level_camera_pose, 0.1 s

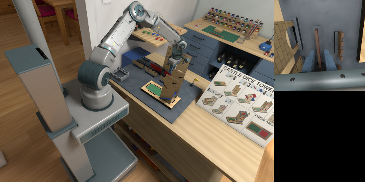R 315 667 892, 0 100 0, -68 0 -73, 22. Base. Camera 754, 6 71 70, 100 -9 0
R579667473500600500432500427022 B500500500

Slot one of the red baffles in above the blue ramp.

R579670473500600501433501426022
